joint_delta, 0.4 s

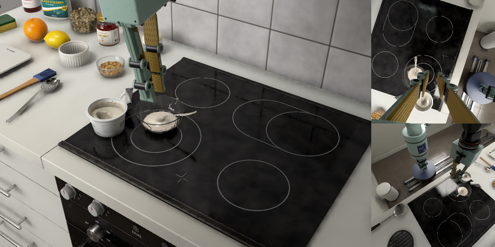R joints 5 34 98 -8 45 80, 819 -102 1087, 4 -10 -99, -98 -17 -2, 28. Torso joints 164. Camera 201 -635 1606, 65 47 -60, 58 -81 -1

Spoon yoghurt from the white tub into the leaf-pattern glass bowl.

R502488511504516494500
